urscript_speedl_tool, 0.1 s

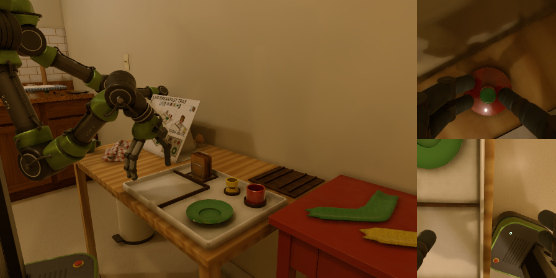R -169 289 754, 0 100 0, -68 0 -74, 106, tips 0 -62 145, 12 61 147, -12 61 146. L -215 401 1648, 29 95 8, 14 4 -99, 24, tips 0 21 146, 12 -20 147, -12 -20 147. Base. Camera 1201, 0 27 96, 100 2 0

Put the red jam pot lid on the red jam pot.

speedl(in_tool([0.000, 0.000, 0.000, 0.00, 0.00, 0.00]), a=5) # right
rq_move(40) # right
set_thumb([0.000, 0.000, 0.000]) # right
set_index([0.000, 0.000, 0.000]) # right
set_middle([0.000, 0.000, 0.000]) # right
speedl(in_tool([0.000, 0.000, 0.000, 0.00, 0.00, 0.00]), a=5) # left
rq_move(229) # left
set_thumb([0.000, -0.015, 0.000]) # left
set_index([0.000, 0.014, 0.000]) # left
set_middle([0.000, 0.014, 0.000]) # left
set_base([0.000, 0.000, 0.00])
